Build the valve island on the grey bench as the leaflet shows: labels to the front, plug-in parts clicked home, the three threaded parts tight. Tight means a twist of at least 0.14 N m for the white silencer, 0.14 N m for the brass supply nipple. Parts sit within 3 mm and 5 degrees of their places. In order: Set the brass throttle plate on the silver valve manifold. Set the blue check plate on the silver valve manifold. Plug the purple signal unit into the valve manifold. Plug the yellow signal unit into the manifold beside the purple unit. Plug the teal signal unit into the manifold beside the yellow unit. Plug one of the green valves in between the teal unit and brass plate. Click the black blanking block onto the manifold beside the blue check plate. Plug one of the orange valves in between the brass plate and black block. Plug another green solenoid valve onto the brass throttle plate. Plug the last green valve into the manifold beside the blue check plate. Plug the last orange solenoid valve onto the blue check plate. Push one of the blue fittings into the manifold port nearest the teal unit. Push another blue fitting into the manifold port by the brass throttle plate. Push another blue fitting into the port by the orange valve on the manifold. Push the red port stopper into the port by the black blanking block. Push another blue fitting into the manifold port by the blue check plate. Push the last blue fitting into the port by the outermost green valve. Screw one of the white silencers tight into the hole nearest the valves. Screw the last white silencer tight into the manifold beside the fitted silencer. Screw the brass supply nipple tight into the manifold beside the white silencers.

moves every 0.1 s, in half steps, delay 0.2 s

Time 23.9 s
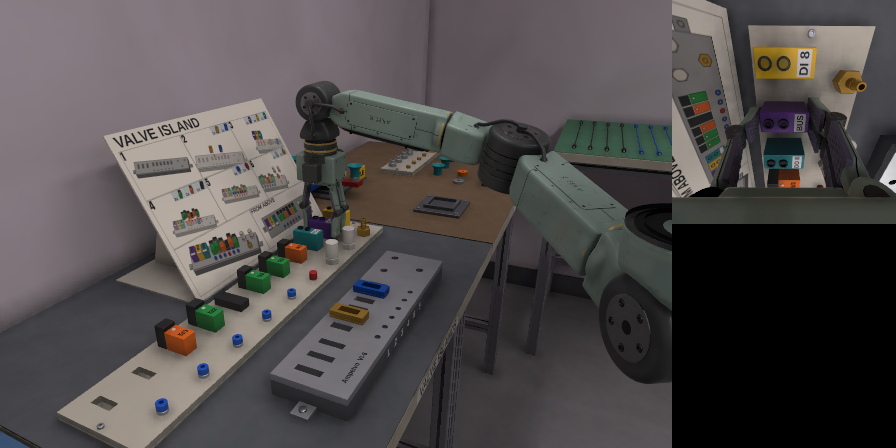C523 R490598484500600500589500455054e569554442

hold
hold
hold
R500484500
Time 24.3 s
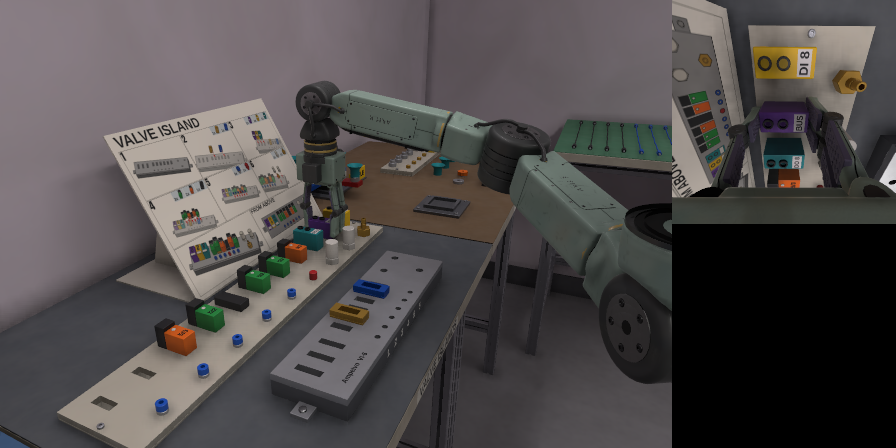C523 R490598484500600500589500455053e569554442

R500464500
R499444494
R500432484
R500438459
